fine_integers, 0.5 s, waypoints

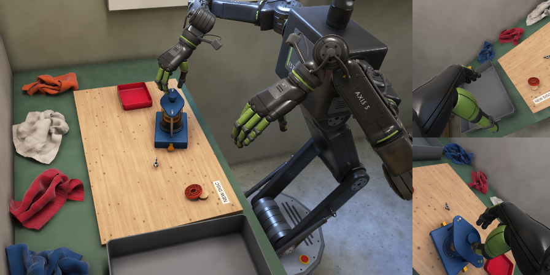R 474 -115 215, 2 2 -100, 95 30 2, 36, tips 15 21 124, 23 72 126, 6 72 125, -10 40 66, -22 39 59. L 400 302 372, 0 0 -100, -100 0 0, 96, tips 15 12 123, 21 -106 124, 4 -106 125, -13 -107 122, -28 -104 102. Base. Camera 778 849 926, -31 -67 -67, -94 34 9
47411,-11523,21450,18551,25276,399,3578,1503,2136,12446,2350,7226,12554,644,7202,12545,-970,4025,6563,-2166,3941,5943,39992,30230,37200,22210,-22214,-15,9600,1508,1199,12309,2108,-10566,12423,400,-10619,12530,-1252,-10690,12154,-2812,-10437,10222,0,0,0

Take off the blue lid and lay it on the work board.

47227,-11788,21157,18391,25383,354,3562,1515,2115,12448,2347,7231,12552,641,7198,12541,-970,4024,6527,-2152,3942,5953,40066,30287,37151,22213,-22218,-41,9600,1509,1198,12309,2108,-10565,12424,401,-10619,12530,-1252,-10690,12154,-2812,-10437,10222,12,2,2
